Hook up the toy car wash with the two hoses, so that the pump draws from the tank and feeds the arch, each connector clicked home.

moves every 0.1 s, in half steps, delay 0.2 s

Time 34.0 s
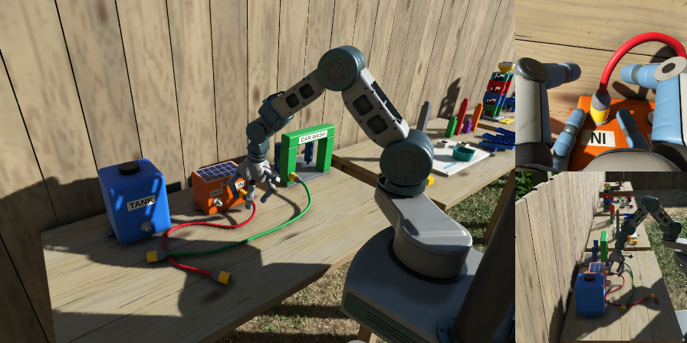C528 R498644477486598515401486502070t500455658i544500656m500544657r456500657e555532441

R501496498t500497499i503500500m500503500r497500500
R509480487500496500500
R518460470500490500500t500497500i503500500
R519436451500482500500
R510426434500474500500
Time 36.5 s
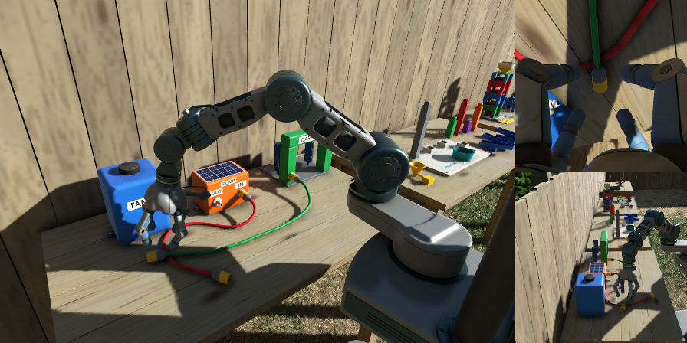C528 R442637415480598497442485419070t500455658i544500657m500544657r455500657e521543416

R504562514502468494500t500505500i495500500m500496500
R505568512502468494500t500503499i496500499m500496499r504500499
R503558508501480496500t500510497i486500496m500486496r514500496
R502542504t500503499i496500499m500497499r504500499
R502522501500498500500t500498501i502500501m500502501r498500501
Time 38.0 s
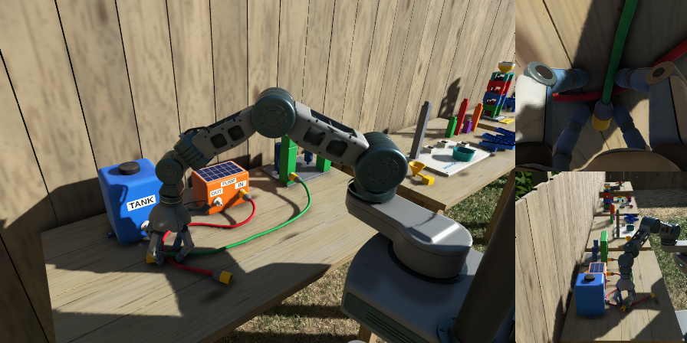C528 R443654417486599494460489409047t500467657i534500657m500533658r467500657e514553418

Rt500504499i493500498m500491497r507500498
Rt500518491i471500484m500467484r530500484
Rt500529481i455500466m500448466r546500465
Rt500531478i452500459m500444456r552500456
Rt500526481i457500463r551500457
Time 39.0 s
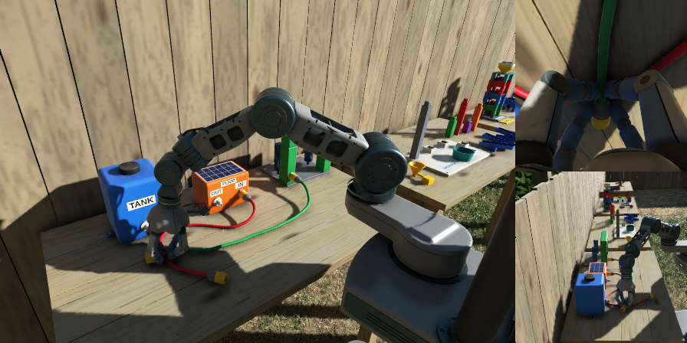C528 R443654416485599495457489411022t500486652i516500653m500527657r476500657e514553417

hold
hold
R504476501500504503500
R509450502499508504500
R510440504498510506500
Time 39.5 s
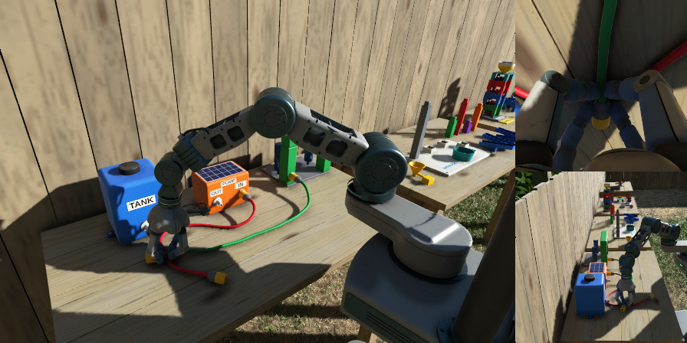C528 R443654416485599495457489411022t500486652i516500653m500527657r476500657e514553417

R510450501498508506500
R506472500
R501490498500502500500
hold
hold
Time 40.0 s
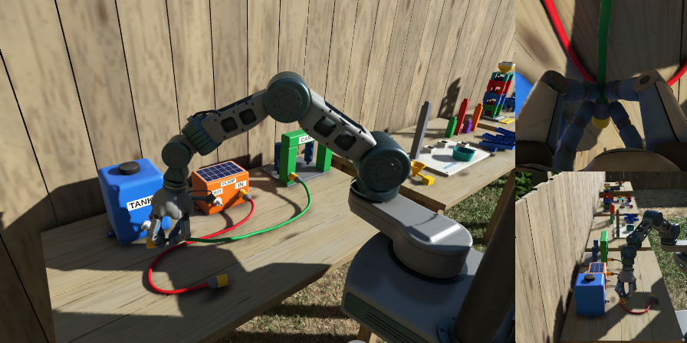C528 R445642417480598495451485414022t500486652i516500653m500527657r475500657e521544418

R500498500
hold
hold
hold
hold
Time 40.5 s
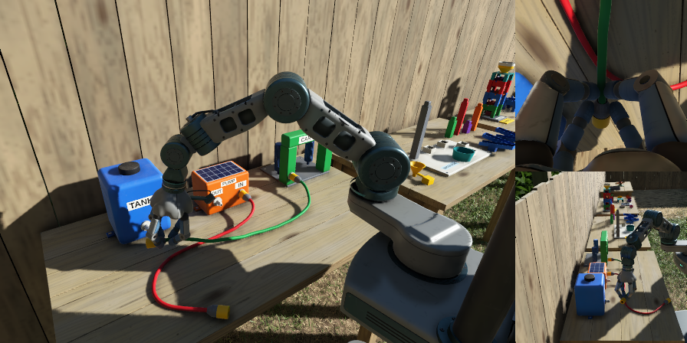C528 R445642417480598495451486414022t500486652i516500653m500527657r475500657e521544418

hold
R521490513500514500500
R546478527500532500500
R571474543500550503500e565460514
R586480554500564503500
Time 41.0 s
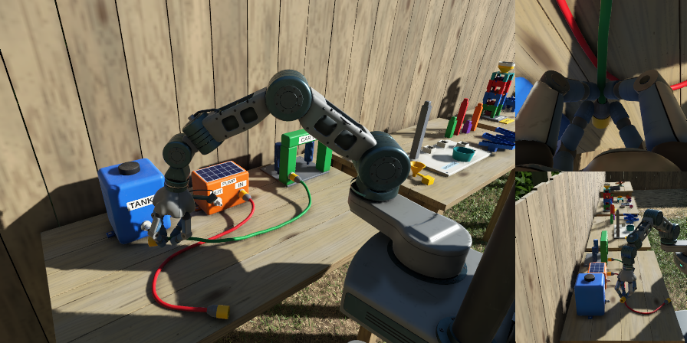C528 R447641418480598496445486418022t500486652i516500653m500527657r475500657e522543418

R592492559500572506500
R592500559502572504500
R592508559502572504500
R590512561503570505500
R579520564503562503500
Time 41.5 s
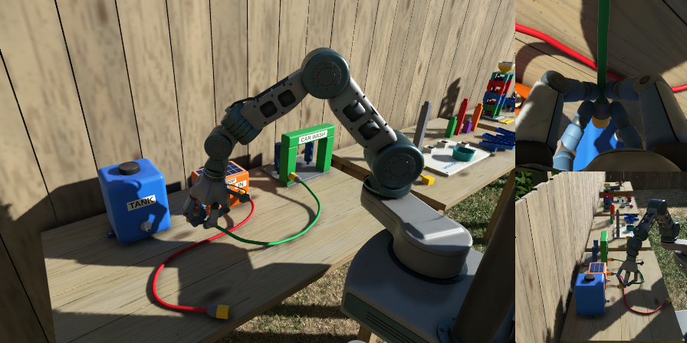C528 R470638434477597510408482464022t500486652i516500653m500527657r475500657e540532421

R561528564503552500500
R538534554503534500500
R518530540500518500500
R507518522
hold
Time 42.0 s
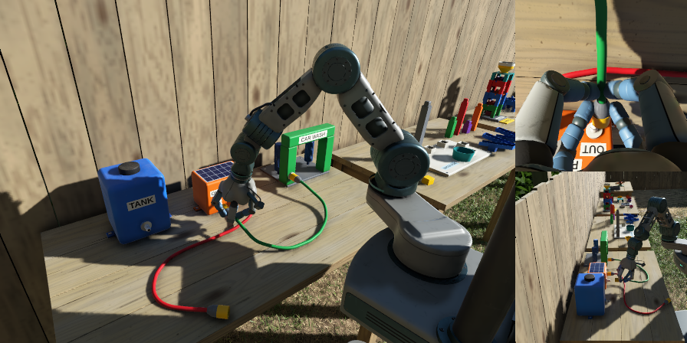C528 R487645450482596522402480509022t500486652i516500653m500527657r475500657e547530425

hold
hold
hold
R489500512498500499500
R480498525497500497500
R478500528
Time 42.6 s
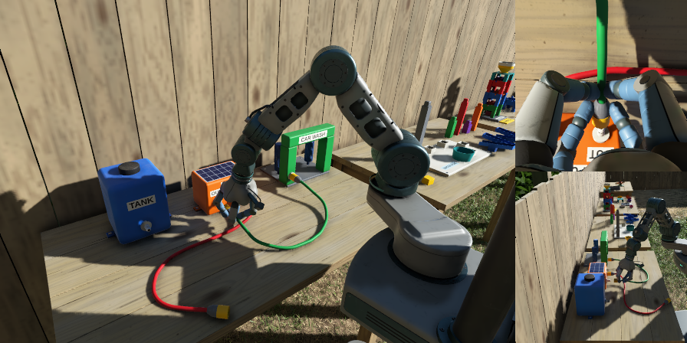C528 R487646451483596522403480511022t500486652i516500653m500527657r475500657e546531426

R482498524
R483498522
R483500525
R483500525
R479498530
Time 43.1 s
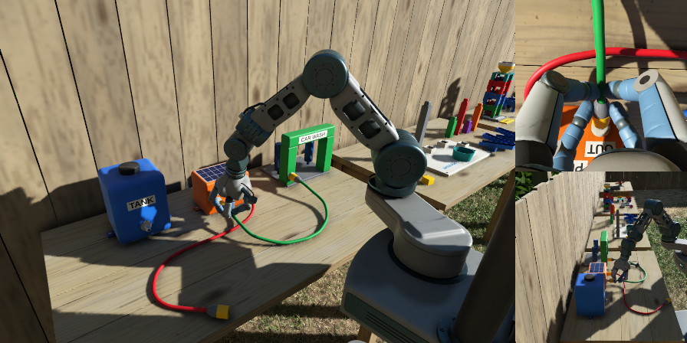C528 R482646458484597520402482511022t500486652i516500653m500527657r475500657e543534430

R479500530
R475500534
R481502528
R481502528r550500458
hold
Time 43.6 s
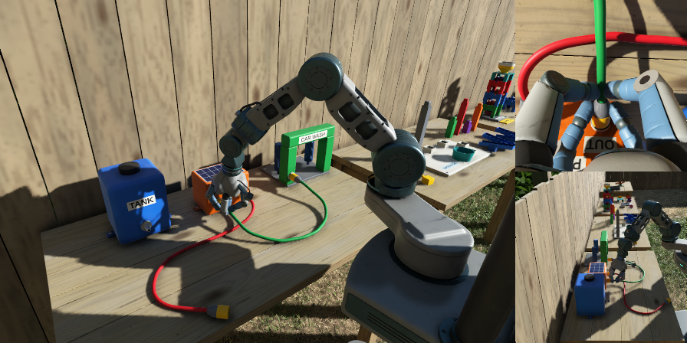C528 R480646461485597519402483510021t500486652i516500653m500527657r476500657e540536432

hold
R490502515
R499502504
R503502497e510498495
R505502494e508502497
R505502494
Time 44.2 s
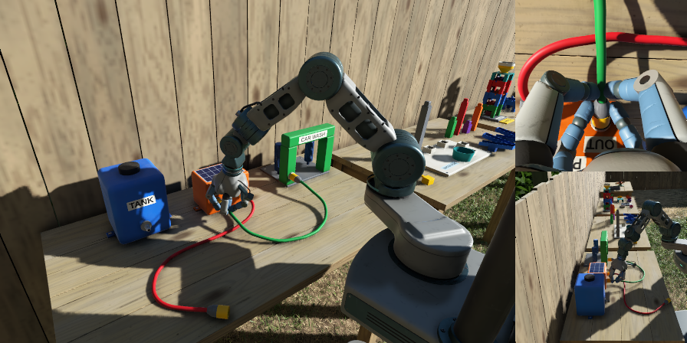C528 R480646461484597520402482510022t500486652i516500653m500527657r476500657e541535431

hold
hold
R504500495t500520486i464500471m500450463r547500464
R504498495t500503497i485500490m500471484r526500484
Rt500481504i513500503m500501498r496500498
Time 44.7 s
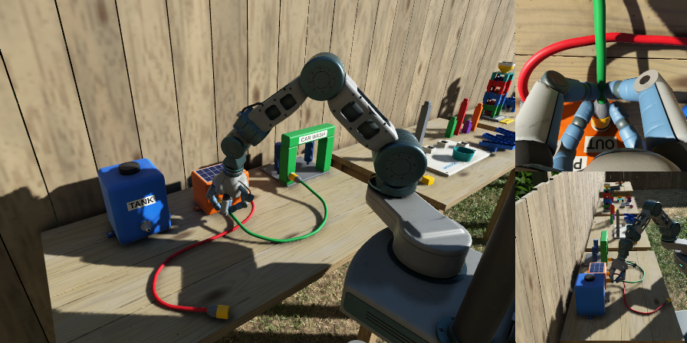C528 R480646461484596521402481511022t500486652i516500653m500527657r476500657e542535431

R504496495t500474505i524500504m500513500r484500500
Rt500473505i525500504m500515500r483500500
R501496498t500486502i519500503m500514500r485500501
Rt500496501i507500501m500506500r494500501
Rt500501500m500501500r500500501
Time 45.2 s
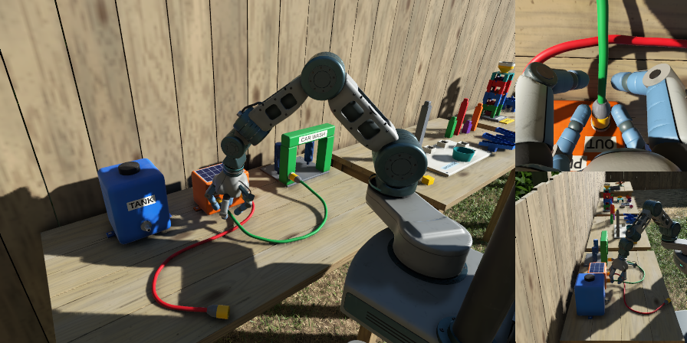C528 R481646460484597520402481511048t500466656i530500656m500533657r467500657e543535431

R501496498t500498500i502500500m500502500r498500500
R509476489498496499500
R515452476497488497500
R523426459495474496500
R527416444494458495500i501500500
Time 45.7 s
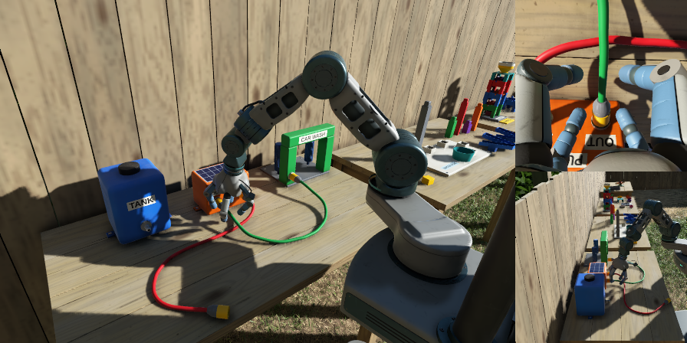C528 R481645460484597520402482511067t500457658i543500658m500543657r457500658e544533430

R521432439497442495500
R509460441498430496500
R498484445500424497500
R495498448498424499500
R492502451498426499500
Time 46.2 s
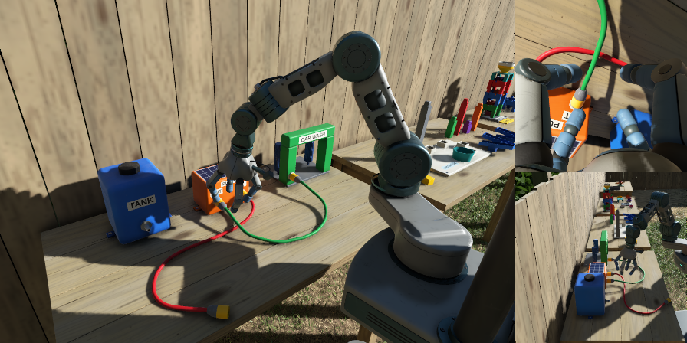C528 R486626445481598510406485468070t500456658i545500658m500545657r456500657e558523426

R491502452498426499500
R491502452500426500500
R494502452499426502500
R492502451498426499500
R491502452498426499500
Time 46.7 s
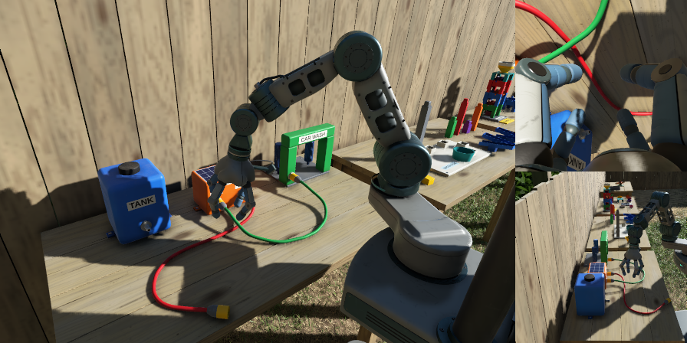C528 R484626431480598496449486415070t500456658i545500658m500545657r456500657e558523426

R490502451500424500500e480518498
R492502451499424502500e480520498
R492502451499426502500e471514493
R490502451500426500500
R491502450500426500500
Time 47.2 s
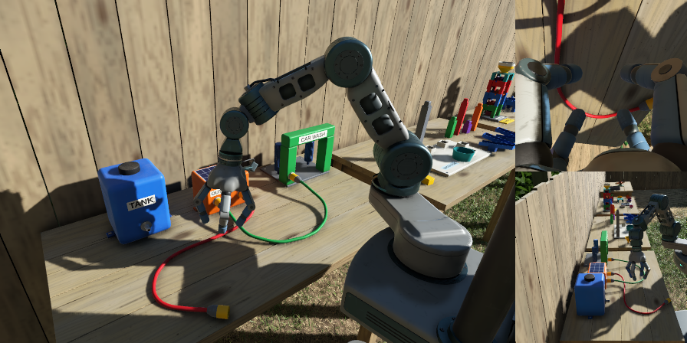C528 R483627417488598483517485403070t500456658i545500658m500545657r456500657e552527425

R492500451500426500500
R492502451500426500500
R491502450500426500500
R491502450500426500500
R491502450500426500500
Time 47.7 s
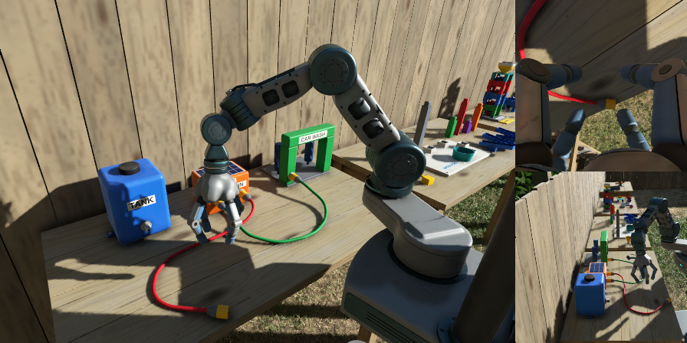C528 R481627404501598480576486436070t500456658i545500658m500545657r456500657e543530421

R491502450500426500500
R492504448500426500500
R492506445500426500500
R491508444500426500500e467530458
R492516442500436500500e481550464
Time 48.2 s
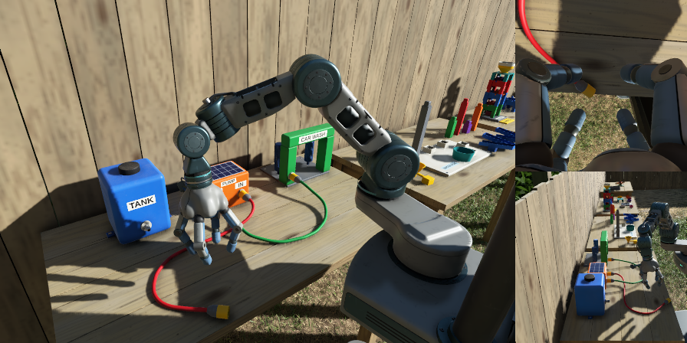C528 R479628390514598485599485500070t500456658i545500658m500545657r456500657e533535413

R495526442500446500500e488580471
R498532445500454500500e490596475
R500534452500466500500e489580477
R498528463499478502500
R499514480499488502500
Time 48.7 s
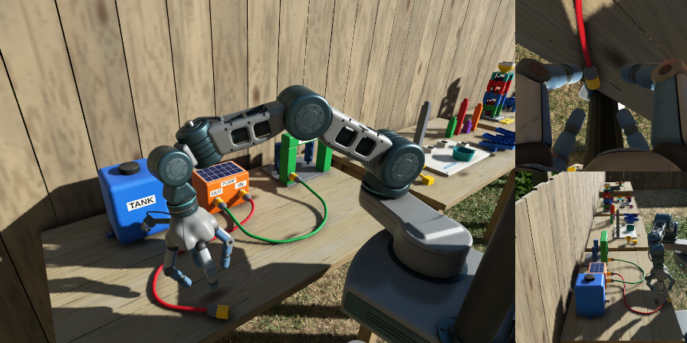C528 R477633375521598496583485554070t500456658i545500658m500545657r456500657e528551403

hold
R500500500
hold
R500506500t500505500i494500500m500495500r505500500
R502524501500502503500
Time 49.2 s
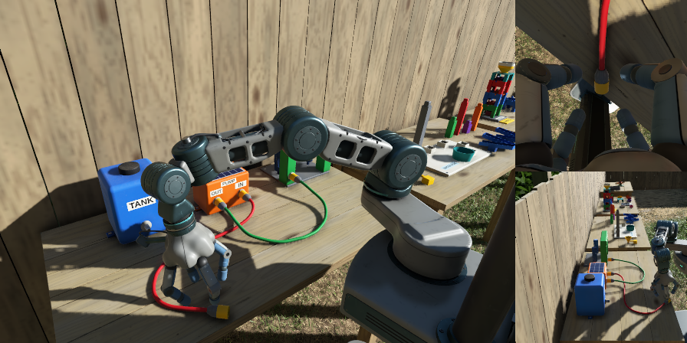C528 R477637370520598498577485563070t500456658i545500658m500545657r456500657e527558400

R504544501500502506500t500505500
R507562501500500506500t500504500i496500500m500496500r504500500
R507566501500500506500t500505499i492500498m500493499r507500499
R503556500t500501500i498500500m500499500r501500500
R502538501500500503500m500499500r501500500
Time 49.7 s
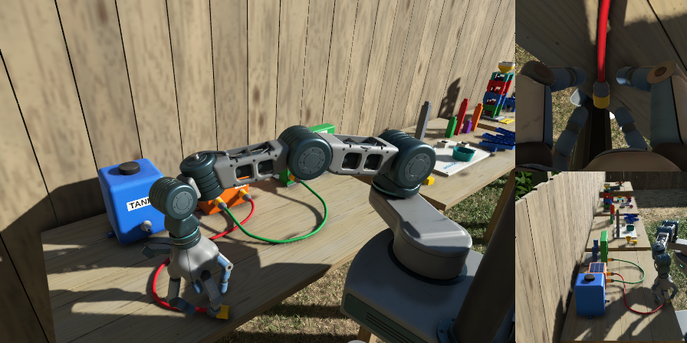C528 R478647371517598498577487562058t500462658i538500658m500539657r461500657e529569401

R500518500
hold
Ri501500500
R500502500
Rt500508500i492500500m500493500r507500500
Rt500512500i488500500m500489500r511500500
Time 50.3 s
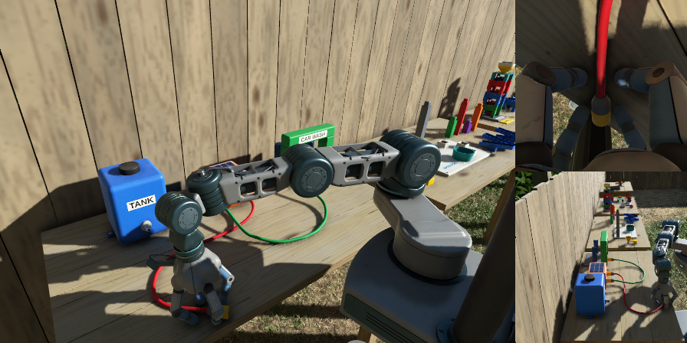C528 R478654371516599498578489562055t500463657i536500657m500537657r463500657e532580401

Rt500512500i488500500m500489500r511500500
Rt500512500i488500500m500489500r511500500
Rt500505499i495500499m500497499r503500499
Rt500513492i478500487m500475487r525500487
Rt500523483i463500471m500457470r543500470
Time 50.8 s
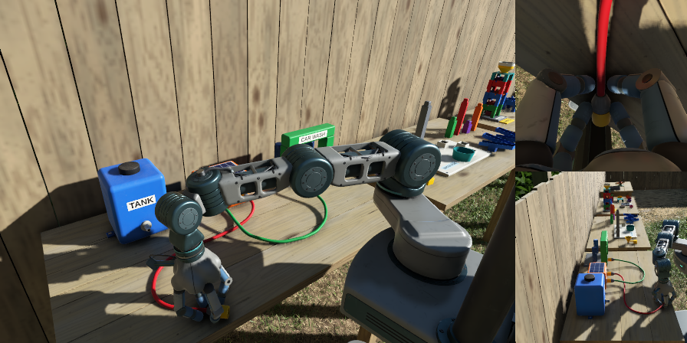C528 R478654371516599498578489562032t500478658i523500658m500529658r472500658e532580401

Rt500532477i454500460m500447457r553500457
Rt500529481i457500464m500448459
Rt500527482r551500459
Ri459500465
hold
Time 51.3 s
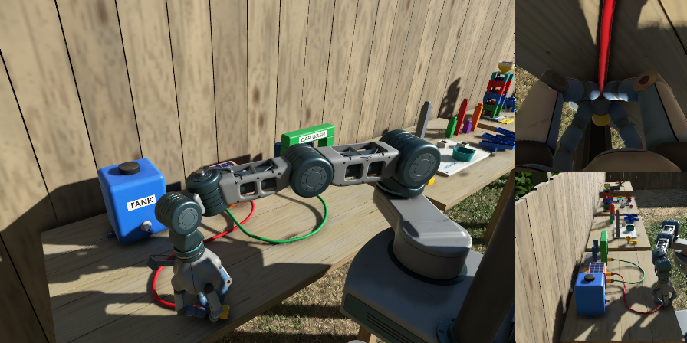C528 R478654371516599498578488562021t500485653i515500653m500525656r474500657e531580401

hold
R491474498498514499500
R481448497498528496500
R468430494498548496500
R461428493498562493500e451422510
R457446492498570496500
